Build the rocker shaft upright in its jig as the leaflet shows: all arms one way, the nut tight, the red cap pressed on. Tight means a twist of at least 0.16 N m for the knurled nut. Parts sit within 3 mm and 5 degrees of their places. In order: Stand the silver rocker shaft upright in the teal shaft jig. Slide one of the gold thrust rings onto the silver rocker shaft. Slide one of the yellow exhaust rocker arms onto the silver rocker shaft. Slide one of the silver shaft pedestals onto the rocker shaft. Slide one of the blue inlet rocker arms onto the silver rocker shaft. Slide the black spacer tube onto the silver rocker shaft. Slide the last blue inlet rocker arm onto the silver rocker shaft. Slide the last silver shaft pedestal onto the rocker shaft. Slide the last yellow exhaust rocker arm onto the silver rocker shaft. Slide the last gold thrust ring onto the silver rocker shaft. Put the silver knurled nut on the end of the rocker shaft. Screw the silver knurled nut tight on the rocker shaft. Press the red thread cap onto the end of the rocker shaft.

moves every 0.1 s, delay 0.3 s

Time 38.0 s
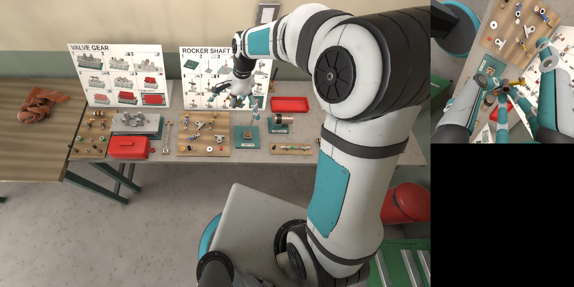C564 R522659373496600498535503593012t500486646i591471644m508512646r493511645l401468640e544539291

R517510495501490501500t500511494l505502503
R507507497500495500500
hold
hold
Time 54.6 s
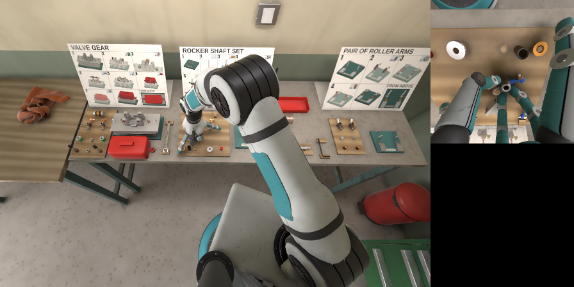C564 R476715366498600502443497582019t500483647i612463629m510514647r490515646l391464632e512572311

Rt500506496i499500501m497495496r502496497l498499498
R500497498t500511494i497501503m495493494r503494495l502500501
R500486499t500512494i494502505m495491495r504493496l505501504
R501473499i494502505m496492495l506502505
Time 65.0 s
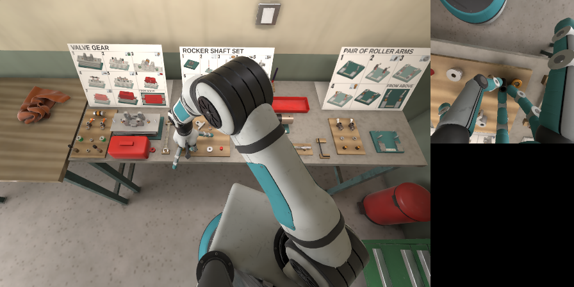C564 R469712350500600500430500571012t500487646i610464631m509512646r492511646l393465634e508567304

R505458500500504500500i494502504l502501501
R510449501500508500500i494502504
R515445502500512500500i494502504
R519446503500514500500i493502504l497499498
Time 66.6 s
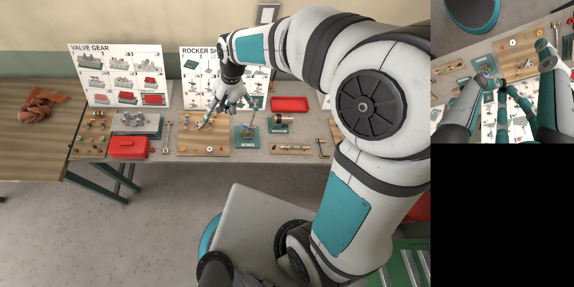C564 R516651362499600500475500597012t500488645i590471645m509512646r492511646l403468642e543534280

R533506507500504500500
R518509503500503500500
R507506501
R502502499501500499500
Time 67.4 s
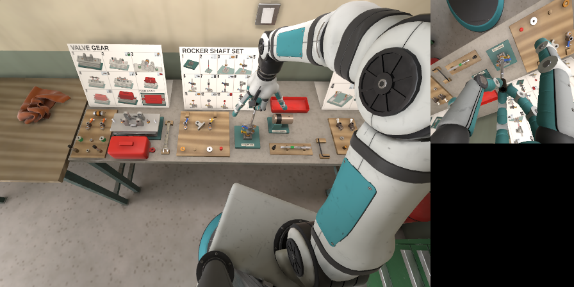C564 R538655367500600500484500599012t500488645i590471645m509512646r492511646l403468642e549535283

R500504498
R500510498
R501514499
R501516499
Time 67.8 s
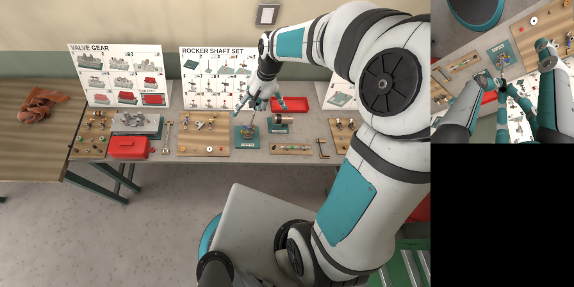C564 R538656367500600500484500599012t500488645i590471645m509512645r492511646l402468642e549535284

R501521498
R500527498
R500530499
R500530499
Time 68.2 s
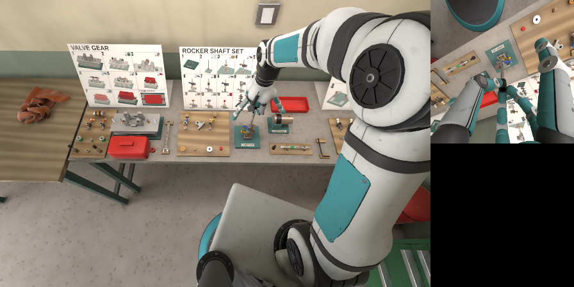C564 R538664367500600500484500599012t500488645i590471645m509512645r492511646l402468642e548537288

R501528498
R501524498
R501518498
R500513499
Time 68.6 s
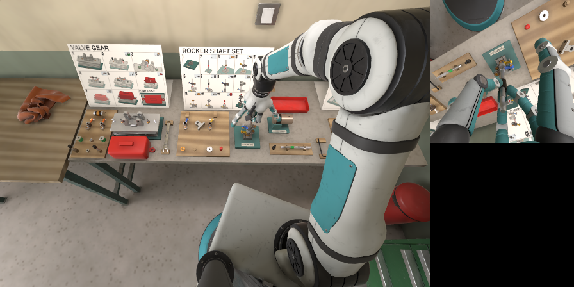C564 R538676367500600500484500599012t500487645i590471645m509512645r492511646l402468642e548541294

R500507499
hold
hold
R501499498t500505498m497496498r502497499
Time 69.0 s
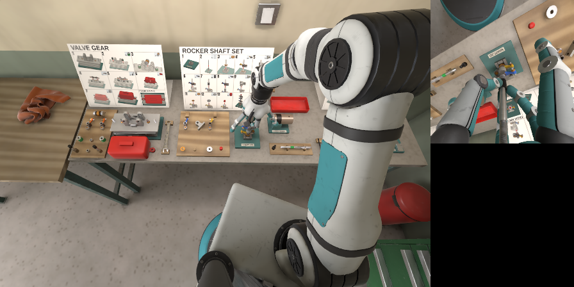C564 R538684367500600500484500599012t500487645i590471645m509512645r492511646l402468642e547545300

Rt500502499m499499499r501499499l499500500
Rt500499500m500501500r500501500
R500495499
R500483499m501501500r500501500
R501470499t500499500r499501500l501500501
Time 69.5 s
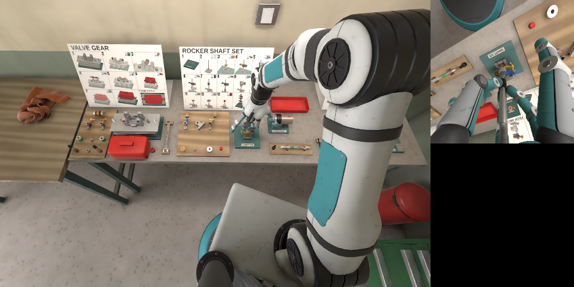C564 R538685367500600500484500599013t500487646i590471645m509512646r491511646l402468642e547545300

R501460499t500497500i502500499m502502500r498502500l500500501
R500454499t500498500m501500500r499501500
R494454500500502500500t500495500i511496494m503504500r498503500l493498495
R485460501499505500500t500496500i513495492r498503500l491497493
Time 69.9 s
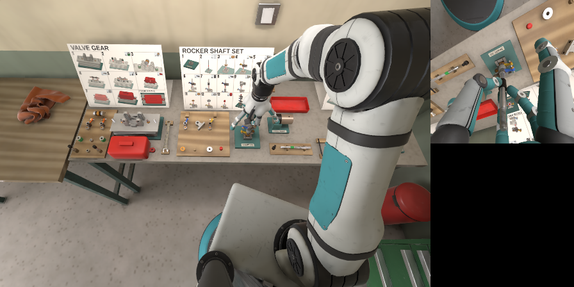C564 R538678367500600500484500599015t500486646i590471645m510513646r491513646l402468641e547542296

R467476505499511500500t500496501i513495492m502503501l492497494
R450492508500516500500i512496491r499502501l490497492
R442500508500518500500i510497492l492497493
R441500508500518500500t500499500i507498494l493498494
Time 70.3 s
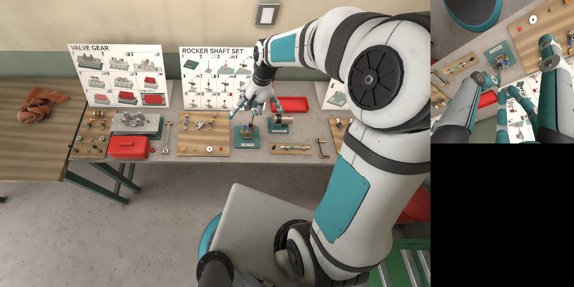C564 R533657368500600500490500600024t500480646i600467639m512516646r488515646l397467638e546536286

R443502508500520501500i505499496
R444507507500522501500l497499497
R446517507500525501500
R449526507501527501500
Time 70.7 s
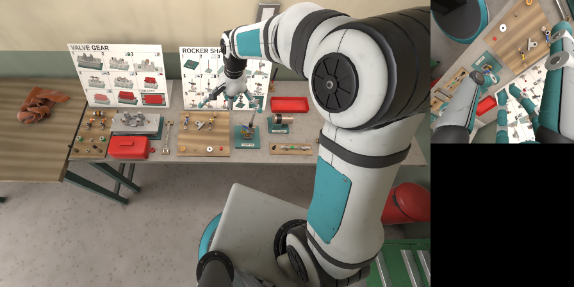C564 R510657371501600500514500599027t500479647i610464632m513517647r488517647l390465632e539540290

R454534507501530501500l498499498
R459539506500532501500l497499497
R464545505500535501500
R469549504501537500500l498499498
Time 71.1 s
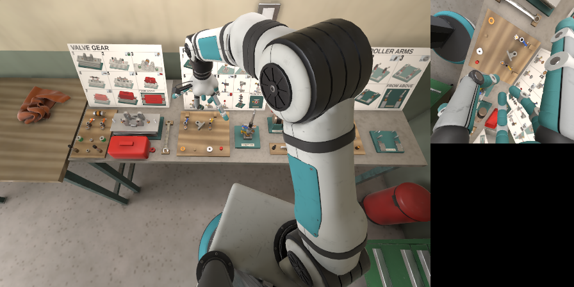C564 R483666376500600500555500584027t500478647i613464629m513517647r488517647l390464631e524552300

R476551502501539500500
R482549501501537501500
R490541501501526501500
R496530501501514501500
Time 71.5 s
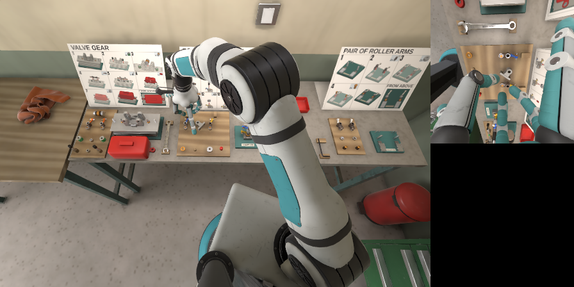C564 R468687378501600499590500543027t500478647i613464629m513517647r488517647l388464630e513568309

R499515499501506501500
R500504499
hold
hold
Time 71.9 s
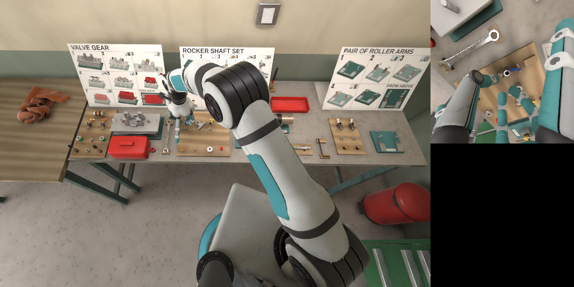C564 R463703378500600499600500510027t500478647i613464629m513517647r488517647l387463629e509578312

hold
R501509501500501500500
R501520502500502500500
R501524501
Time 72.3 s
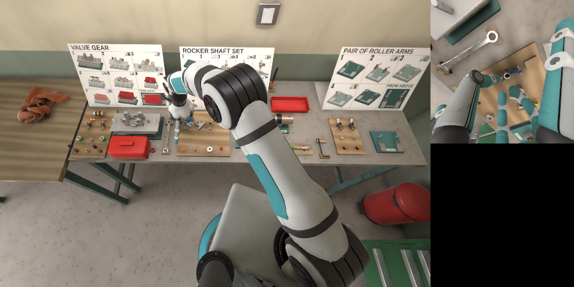C564 R463704379500600500600500509027t500478647i613464629m513517647r488517647l387463629e509578312

R501520500t500502500m499499500r501498500
R501511499501500500500t500505500m497496500r503496500
R501503499r503496500
R501500498t500505500m497496500r504495500
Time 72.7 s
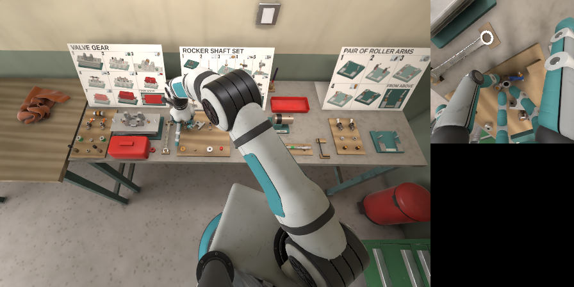C564 R463713380500600499600500508027t500479647i613464629m513517647r488517647l387463629e508585315

R501500498t500505500m497496500r503495500
R500500499t500503500r501498500
Rt500504497i499500501m498497497r502496497l501501501
Rt500507495i496501503m496494496r504493495l504502504
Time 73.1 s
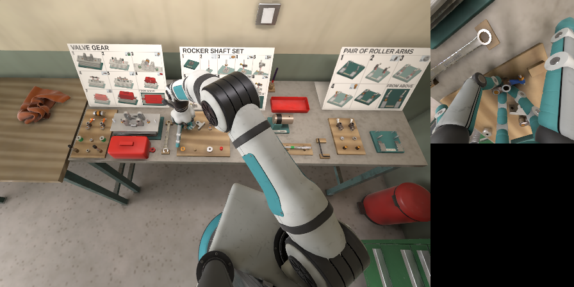C564 R463715380500600500600500508016t500484647i613464629m510514647r491513648l387463629e507585315

R500497499t500509494i493502506m496493495r505492494l507502506
R501484499t500510495m496493496
R502469498500498500500t500510495i494502505m497492496l506502505
R506454498500489501500i494502505r502494497l506502505
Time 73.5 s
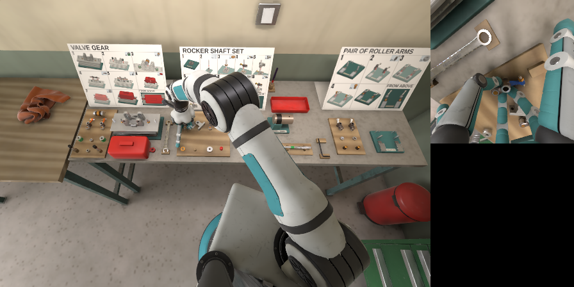C564 R463715380500600500600500508013t500485646i609465632m508513646r493511646l390464632e507586315

R511444497500478501500i494502505m497491495l506502505
R517440497500470501500t500510494i494502504l506502504
R522442496499466501500
R527446495499466501500i498500501r501494497l502501501
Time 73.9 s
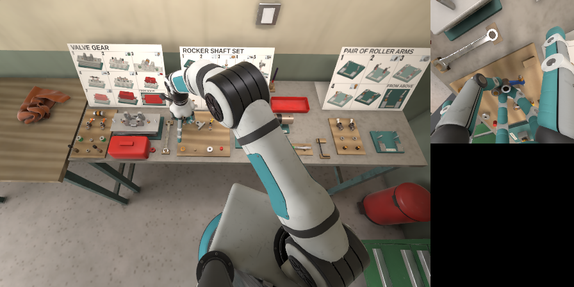C564 R465700379499600500598501520012t500485646i604467637m508513646r494510645l396466637e510577312

R533449494500467502500i497501502l504501502
R538452493500469502500i496501502m498491495l505502503
R543456492501470501500
R548463491501472501500l505502503
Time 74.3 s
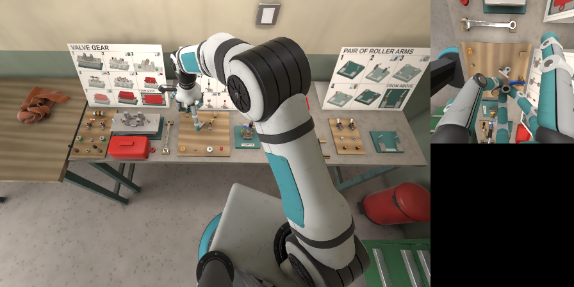C564 R477673377496600499572503569012t500485646i598468641m508512646r494510645l402468640e522555303

R552470491501474501500i497501501m498491496r500494498
R556481490501476501500i496501502
R559491489501479501500
R560498489501481500500i497501502m498490495l501500500
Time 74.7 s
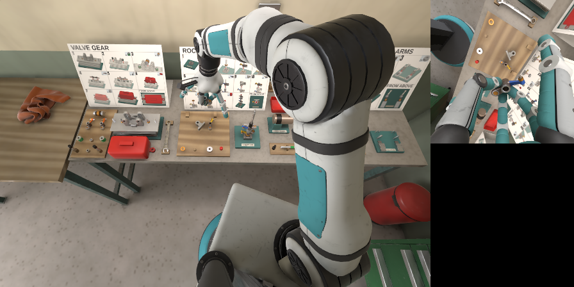C564 R494658375494600499541503591012t500485646i594469643m508512646r494510645l407470644e532545295

R560500490501482500500
R558500490501483501500
R552501490501485501500m499490495l502501501
R537506492501489500500
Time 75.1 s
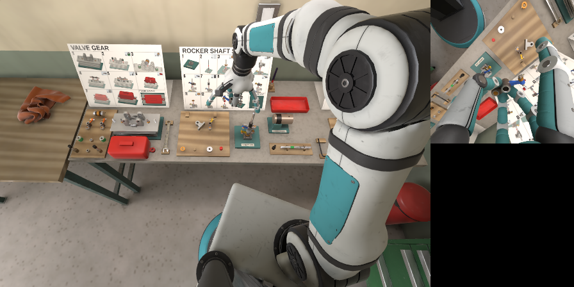C564 R520655371493600499509501600012t500485646i590470645m509512646r493510646l409471645e543538288

R521509495500494499500
R509507498
R503502499
Rt500511494i501500499m499491496r499494498
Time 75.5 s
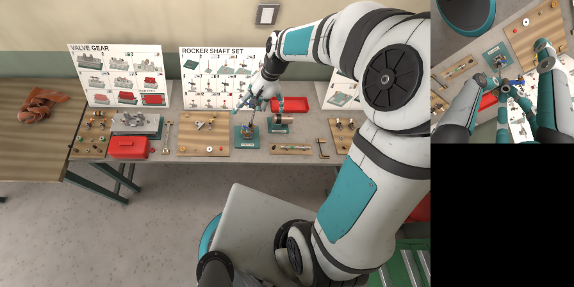C564 R540657368491600499489500599012t500485646i589471646m509512646r494510646l410471645e551536285

hold
hold
R499502500500498497500i499500500r498494498
R499507501500497495500
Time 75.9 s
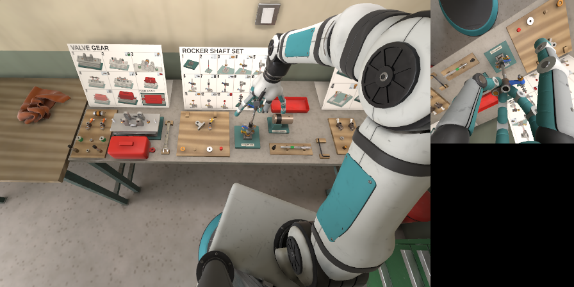C564 R541658367492600499489500599012t500485646i590471645m509512646r494510646l411471645e551536286

R499510501
R501513499
R501518498
R501523498
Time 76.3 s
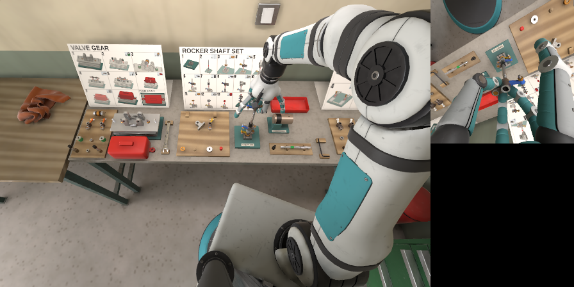C564 R540661368497600498486501599012t500485646i589471645m509512646r493510646l411471645e550537287

R500527499
R500528499
R501526498
R501522498
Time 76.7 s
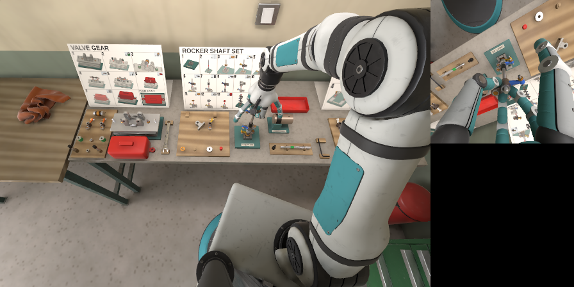C564 R540670368497600498486501599012t500485646i589471645m509512646r493510646l411471645e550539292

R501517498t501511494r497494499
R500513499t501509495m499493497r499496499
R500506499t500503498m500497499r499499499
Rt500499500m501500500r500500499
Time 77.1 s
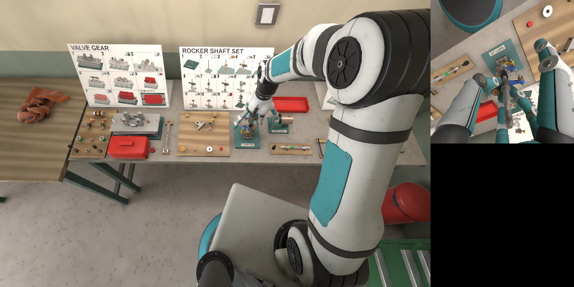C564 R540681368497600498486501599012t500485646i589471645m509512646r493510646l411471645e549544299

Rm501501500r499501500
R501498499
Rt500500499r499501500
Rt500497499m502502499r497503500
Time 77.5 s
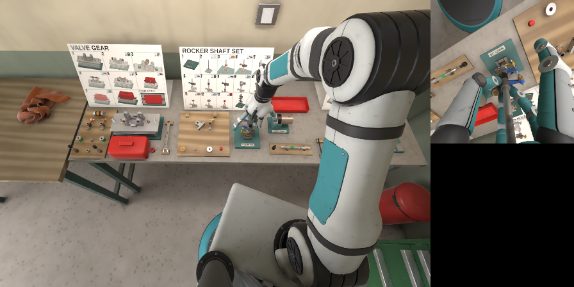C564 R540684368497600499486501599015t500483647i589471645m510513646r493511645l411471645e549546301

Rt500496500m503503500r496504500
Rt500496500m502503500r497503500
Rt500498500i507498497r497503500l493498496
Ri515495491r498502500l487495492
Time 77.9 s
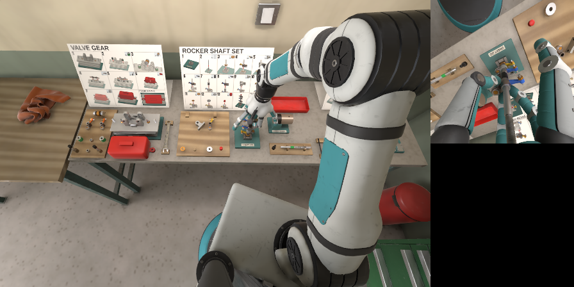C564 R540684368497600499486501599018t500481646i589471645m511514646r492513645l411471645e549546301

R501497498t500498501i516495491m501503501r497504501l485495491
R501486498t500498501i514496490l485495490
R500474499501500499500i511497491l489496492
R500463499i505498495l492497493
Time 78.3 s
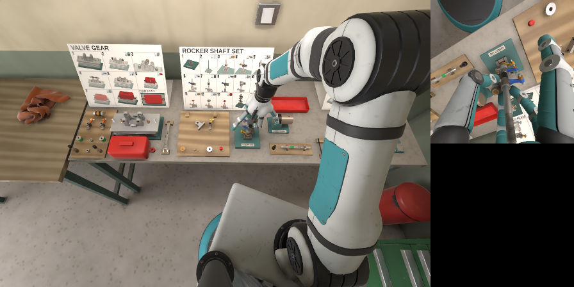C564 R540684368497600499486501599026t500478646i600467639m512516646r488516646l400468639e549545300

R500457498500500498500i508497493
R498455499500500498500
R492459501l496499496
R475473505500503499500i503499497l496499496
